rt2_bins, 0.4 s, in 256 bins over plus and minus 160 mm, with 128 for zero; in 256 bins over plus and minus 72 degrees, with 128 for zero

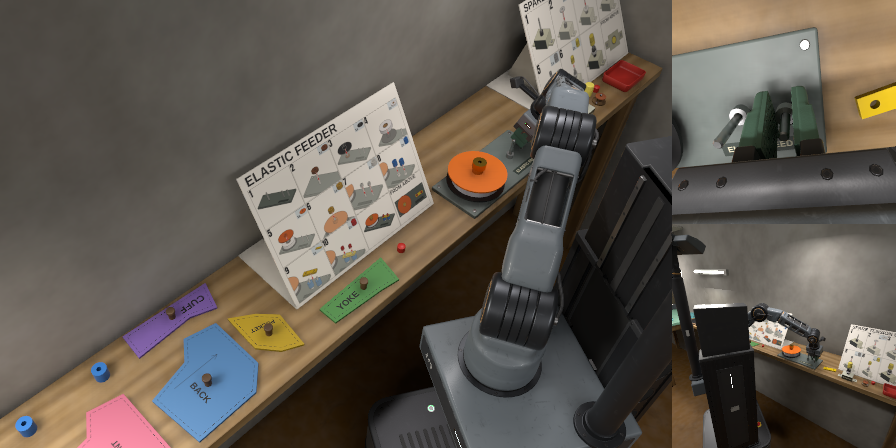R -215 -536 845, 17 -30 -94, -86 -51 0, 17. Base. Camera 512 536 1906, -15 -64 -75, -97 23 0

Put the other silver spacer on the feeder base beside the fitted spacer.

0 128 128 119 128 128 128 254 128 128 128
